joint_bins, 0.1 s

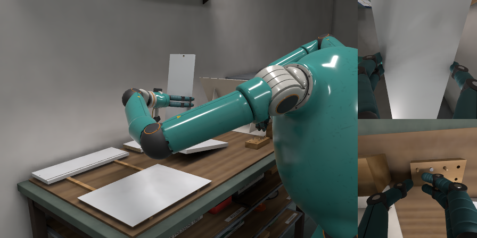R joints 108 82 -104 122 94 -66 -36, 403 -273 84, 0 -1 -100, -10 99 -1, 14, tips 0 -16 145, 12 15 147, -12 15 147. L joints 52 60 -22 92 -43 59 23, 529 137 252, 12 -98 -17, 99 12 1, 110, tips 0 64 146, 12 -63 147, -12 -63 147. Torso joints 451. Base. Camera -387 979 480, 71 -66 -24, -68 -73 -3

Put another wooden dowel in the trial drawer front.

125 127 127 128 124 131 130 28 128 128 128 128 128 128 128 128 128 128 128 128 128 128 128 128 193 128 128 128 128 128 128 128 128 128 128 128 128 128
